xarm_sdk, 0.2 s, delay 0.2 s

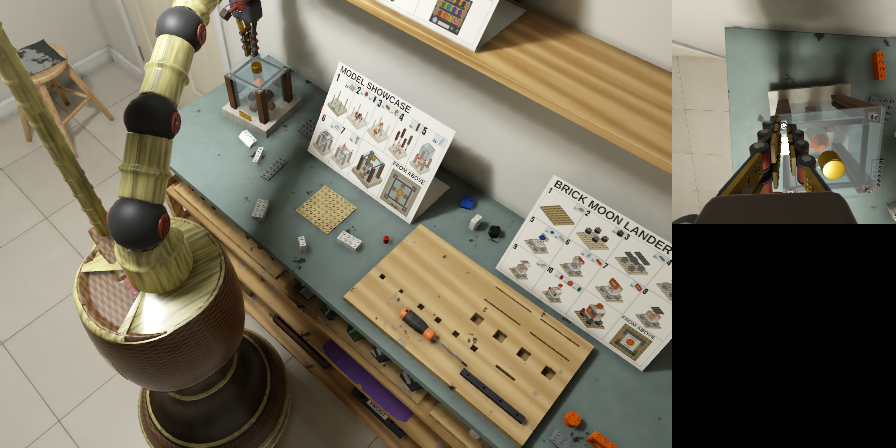R 642 524 188, 0 -1 -100, 24 -97 1, 7. Base. Camera -55 -830 1298, 35 47 -81, 79 -61 -1
arm.set_servo_cartesian([641.6, 524.3, 187.8, 179.6, 0.3, 14.1])
arm.set_gripper_position(48)
base.move(0.0, 0.0, 0.0)

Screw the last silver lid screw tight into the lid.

arm.set_servo_cartesian([644.3, 530.9, 187.4, 180.1, -0.1, -43.2])
arm.set_gripper_position(0)
base.move(0.0, 0.2, 0.0)
